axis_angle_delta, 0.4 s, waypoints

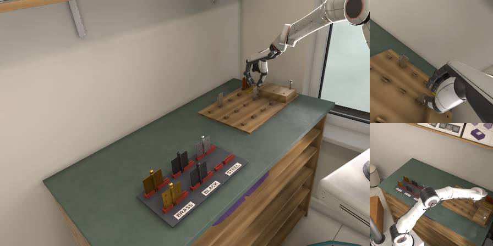R 793 -138 112, 8 1 -100, 97 23 8, 23, tips 21 45 177, 34 89 177, 8 89 178, -14 57 93, -30 56 85. Base. Camera -154 782 671, 76 -39 -51, -51 -85 -11

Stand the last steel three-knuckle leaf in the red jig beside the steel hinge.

position: -0.1 -0.1 -1.7; rotation: 0.99 -0.17 0.00 0.5; gripper: 1.2; thumb: 0.0 0.7 0.0; index: 0.0 -0.4 0.0; middle: 0.0 -0.6 0.0; ring: 0.0 0.0 0.0; little: 0.0 0.0 -0.1
base: 0.0 0.0 0.0
